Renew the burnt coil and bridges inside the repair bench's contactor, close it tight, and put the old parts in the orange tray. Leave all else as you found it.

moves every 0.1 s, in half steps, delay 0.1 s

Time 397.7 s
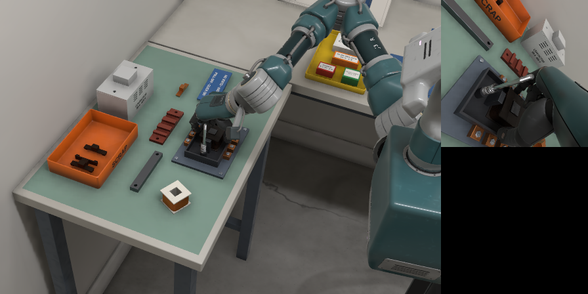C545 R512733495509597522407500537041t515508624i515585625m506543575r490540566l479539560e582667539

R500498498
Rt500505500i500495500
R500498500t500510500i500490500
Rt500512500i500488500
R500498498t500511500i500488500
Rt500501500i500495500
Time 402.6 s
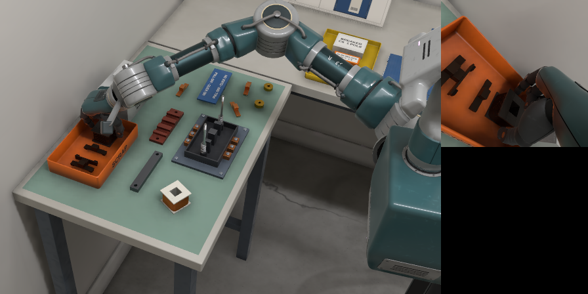C545 R448735497509597523407500536041t515509624i515585625m506544569r490541560l478540555e542669511

Rr500500502l500500502
Rr500500502
hold
R502482499r500500501l501500501
R503462497500502500500r500500501
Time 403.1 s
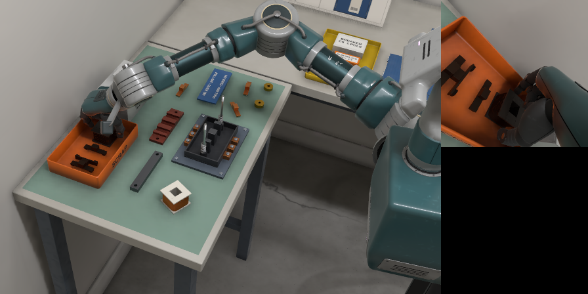C545 R448735497509597523407500536041t515508624i515585625m506543574r490540565l478540558e542669511

R517448481500508500500
R536450461500512500500
R554458443500516500500e508464494
R567470431500520500500e507462489
R573480424500522500500e500468484
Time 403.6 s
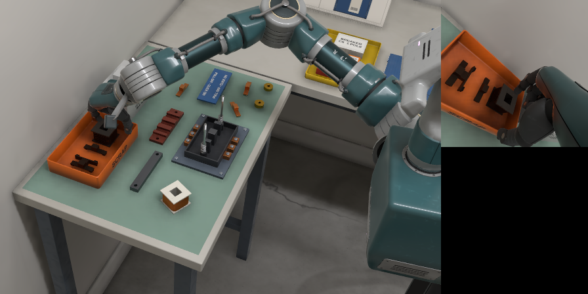C545 R456724488511597521411500545041t515508624i515585625m506543574r490540566l479540559e544662511

R573486422500522500500e496476481
R574492421500522498500e491480475
R576498421500522498500e486484470
R576502421500522498500e483488467
R576508421499522498500e482488463
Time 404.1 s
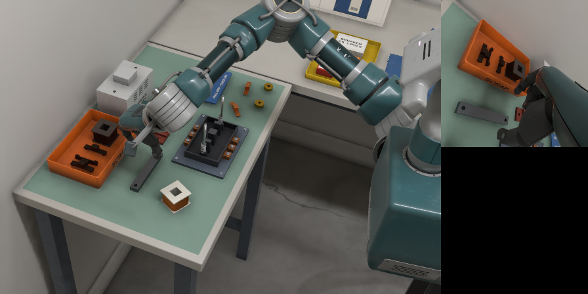C545 R475721468514597519421499562041t515508624i515585625m506543574r490540566l479540559e543655506

R571516424498520500500
R566524429500518500500
R549530446500516498500
R530532466500512498500
R514522485
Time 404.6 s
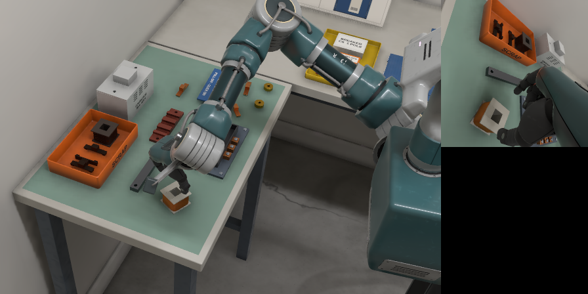C545 R491727451517597517433499574041t515508624i515585625m506543574r490540566l479540559e537654496

R508510494
R503500497498502500500
hold
R500500498500500500500
R502510500
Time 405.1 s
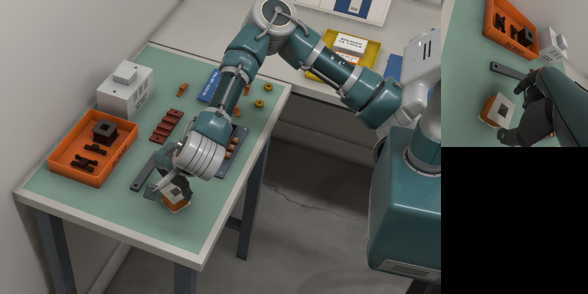C545 R492729450518597515434500575041t515508624i515585625m506543574r490540566l479540559e536656495

R502526500
R502534499500502500500
R502532499
R500520498
hold
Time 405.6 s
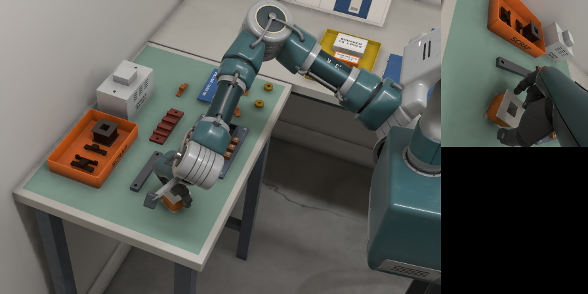C545 R492736451518597516435500576041t515508624i515585625m506543574r490540566l479540559e534659495

hold
R502500499
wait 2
Rt500503500i500496500
Rt500509500i500491500
Rt500511500i500488500
Rt500510500i500488500
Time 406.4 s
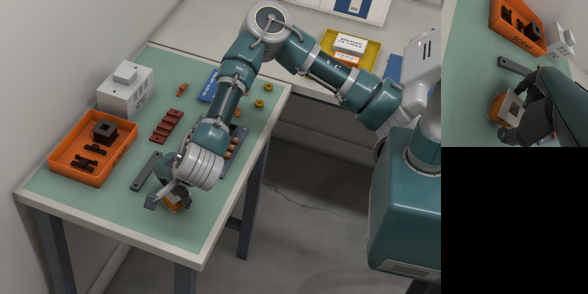C545 R492736451518597515435500576036t515511624i515581625m506543574r490540566l479540559e534660495

Rt500509500i500495500
Rt500500499
Rt501507499i502490498m500500499r500500498l500500499
Rt502514497i503482496m500500497r500500497l500500497
Rt501519496i502480495
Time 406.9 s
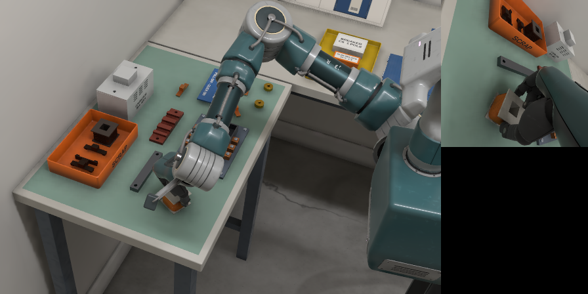C545 R492736451518597515435500576026t515517624i515573625m507543573r490540565l479540558e534660495

Rt501521496i502479495m500500497r500500497l501501498
Rt501521496m500500497r500500497l501501498
Rm500500497l501501498
Rm500500497r500500497l500500498
hold
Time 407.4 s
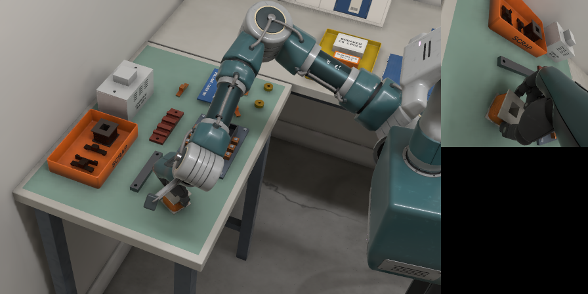C545 R492736451518597515435500576025t515518624i515572625m507543568r490540560l479541554e534660495

Rm500500497r500501497l500500498
R502496499
R502486500
R503458505500496500500m500501498r500501498l500501499e515472507
R507432512500490500500
R516410528502484500500
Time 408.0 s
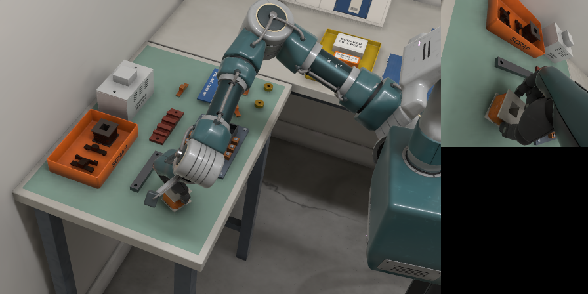C545 R493733451518597516434500575025t515518624i515572625m507544564r490541557l478541552e535658495

R524404547502482500500
R529406562500480500500
R533416571500480498500e581468576
R535424578500480498500e589480578
R538436583502482500500e594496581
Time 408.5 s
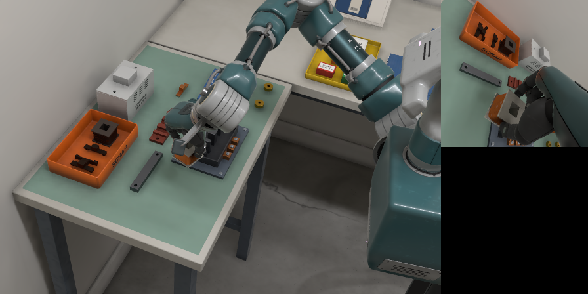C545 R498710465515597518422500563025t515518624i515572625m507544563r490542556l478542551e552647511

R540456591502482500500e598516584
R542480594500480500500e600534583
R538520585500482500500e590550574
R530554566502482500500
R519582541502482499500
